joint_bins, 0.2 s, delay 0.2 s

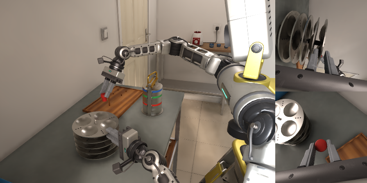R joints 107 43 -104 80 -69 57 -17, 593 -173 166, 37 43 -83, 76 -65 0, 31. L joints 23 42 -43 122 -6 -23 -39, 502 71 128, 82 -58 0, 0 0 100, 17. Torso joints 382. Base. Camera 302 654 581, 15 -89 -43, -99 -15 -2

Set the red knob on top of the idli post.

123 108 138 114 137 139 106 48 128 128 128 128 128 128 128 40 128 128 128 128
